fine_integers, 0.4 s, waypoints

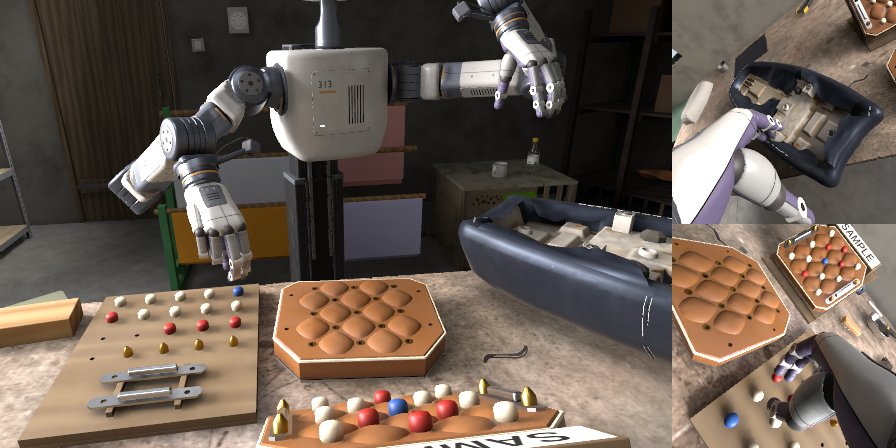R 547 -376 96, 0 0 -100, 99 17 0, 28, tips 15 25 124, 24 68 125, 6 68 125, -10 40 66, -21 39 60. L 541 189 311, 0 0 -100, -100 0 0, 96, tips 15 12 123, 21 -106 124, 4 -106 125, -13 -107 122, -28 -104 102. Base. Camera 1253 -477 436, -86 35 -36, 38 92 -2
54687,-37621,9648,-20221,-24022,2,2756,1504,2547,12407,2374,6779,12515,596,6826,12497,-996,4003,6639,-2082,3923,5979,54059,18869,31072,22211,-22205,2,9600,1511,1200,12309,2107,-10567,12423,400,-10621,12529,-1251,-10688,12155,-2812,-10439,10221,0,0,0

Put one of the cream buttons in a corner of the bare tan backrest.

54697,-37625,3426,-20226,-24026,-15,2790,1517,2483,12402,2378,6787,12515,594,6874,12497,-1003,4006,6653,-2113,3877,6016,54105,18863,31044,22212,-22203,-5,9600,1511,1198,12309,2107,-10567,12423,400,-10621,12529,-1251,-10688,12155,-2812,-10439,10221,-1,-5,0
